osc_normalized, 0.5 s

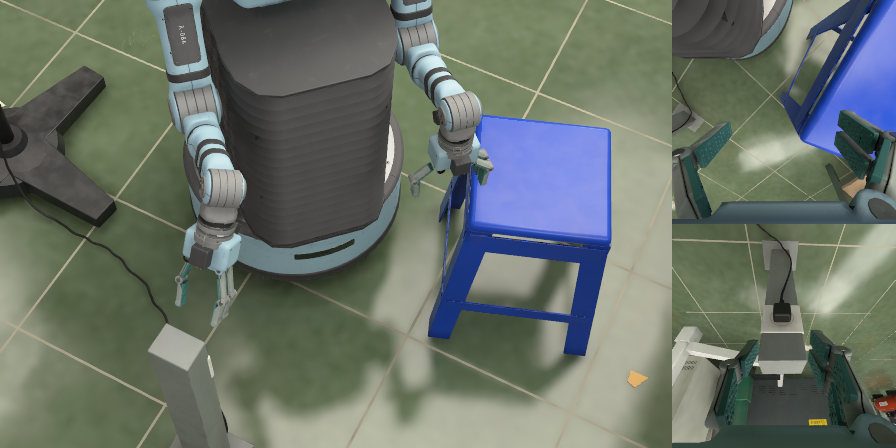R 500 -303 563, 41 -35 -85, 68 73 3, 64. L 357 212 501, 0 0 -100, 0 100 0, 120. Camera 1339 -333 2172, -49 16 -86, 30 95 1

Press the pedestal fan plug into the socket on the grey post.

done
